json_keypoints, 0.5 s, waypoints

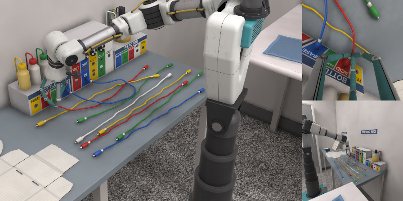R 693 -10 821, 21 -4 -98, 11 99 -2, 0, tips 0 -11 198, 3 1 199, -1 3 196. Base. Camera -275 1092 1795, 37 -75 -55, -89 -46 3
{"arm": {"points": [668.1, -4.8, 938.5, 692.0, -19.6, 821.4, 694.2, 0.3, 821.1], "thumb": [0.0, -11.3, 198.4], "index": [3.5, 1.3, 199.5], "middle": [-1.3, 2.5, 195.8]}, "base": [0.0, 0.0, 0.000]}

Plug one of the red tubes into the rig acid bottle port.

{"arm": {"points": [680.7, -10.1, 941.1, 703.0, -53.1, 825.0, 711.4, 22.3, 823.5], "thumb": [0.0, 20.8, 183.0], "index": [-38.6, -22.5, 171.7], "middle": [32.5, -18.7, 174.6]}, "base": [0.1, 0.0, 0.000]}
